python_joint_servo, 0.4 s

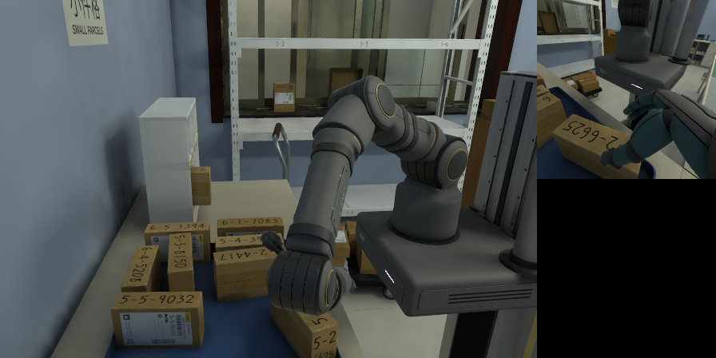R joints -25 56 32 77 152 -108 58, 342 194 133, 20 -61 -76, -95 -31 0, 61, tips 13 3 105, 17 76 105, 4 76 105. Torso joints 575. Base. Camera 482 713 527, -11 -93 -34, -99 11 1
arm.servo_j([-0.433, 0.977, 0.557, 1.344, 2.651, -1.889, 1.018])
arm.gripper.move(0.061)
arm.move_thumb(0.013, 0.003, 0.105)
arm.move_index(0.017, 0.076, 0.105)
arm.move_middle(0.004, 0.076, 0.105)
torso.move(0.575)
base.move(0.000, 0.000, 0.000)

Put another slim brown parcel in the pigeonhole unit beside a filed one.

arm.servo_j([-0.418, 1.048, 0.527, 1.352, 2.617, -1.811, 1.015])
arm.gripper.move(0.060)
arm.move_thumb(0.013, 0.004, 0.105)
arm.move_index(0.017, 0.075, 0.105)
